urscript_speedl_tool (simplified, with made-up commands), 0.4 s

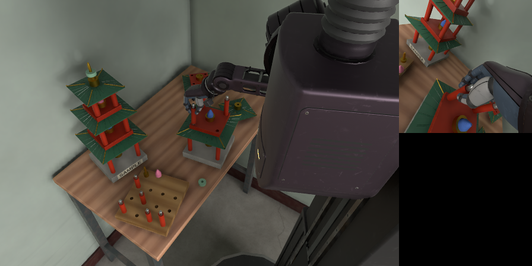R -22 697 740, -3 100 1, -84 -3 54, 9, tips 12 29 104, 20 50 105, 5 51 105, -8 36 47, -19 36 42. Base. Camera 1703, 0 74 68, 100 0 0

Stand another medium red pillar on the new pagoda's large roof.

speedl(in_tool([-0.001, -0.002, 0.020, 0.00, 0.00, 0.00]), a=5)
rq_move(255)
set_thumb([-0.001, -0.010, 0.005])
set_index([0.001, 0.005, 0.003])
set_middle([0.000, 0.006, 0.001])
set_ring([0.000, 0.000, 0.000])
set_little([0.000, 0.000, 0.000])
set_base([0.000, 0.000, 0.000])
